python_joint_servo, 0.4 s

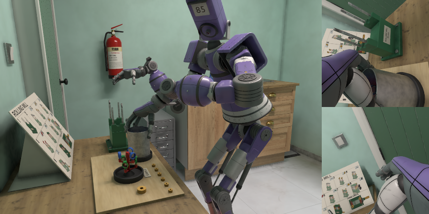R joints 47 5 25 130 40 -87 41, 525 -215 1080, 47 74 -49, 88 -45 16, 96, tips 15 -12 123, 21 106 124, 4 106 125, -13 107 122. L joints 81 62 -67 118 42 -54 4, 532 208 909, 35 29 -89, -64 76 -1, 83, tips 12 1 125, 20 -98 126, 3 -95 126, -13 -95 122. Torso joints 427. Base. Camera 708 1115 1224, -28 -94 -22, -96 29 -3
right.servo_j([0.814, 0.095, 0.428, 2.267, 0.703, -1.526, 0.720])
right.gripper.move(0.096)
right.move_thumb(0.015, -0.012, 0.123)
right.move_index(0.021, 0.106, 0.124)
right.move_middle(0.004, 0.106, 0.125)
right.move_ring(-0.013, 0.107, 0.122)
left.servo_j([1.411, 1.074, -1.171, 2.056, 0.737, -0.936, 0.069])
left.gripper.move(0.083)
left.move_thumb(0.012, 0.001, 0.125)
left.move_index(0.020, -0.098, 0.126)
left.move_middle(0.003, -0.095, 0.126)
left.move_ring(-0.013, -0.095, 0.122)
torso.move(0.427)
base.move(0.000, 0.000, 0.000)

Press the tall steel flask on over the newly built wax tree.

right.servo_j([0.821, 0.095, 0.423, 2.259, 0.698, -1.525, 0.721])
left.servo_j([1.386, 1.064, -1.185, 2.023, 0.722, -0.905, 0.062])
left.gripper.move(0.068)
left.move_thumb(0.019, -0.066, 0.109)
left.move_index(0.020, -0.062, 0.127)
left.move_middle(0.005, -0.075, 0.123)
left.move_ring(-0.012, -0.095, 0.122)
torso.move(0.426)
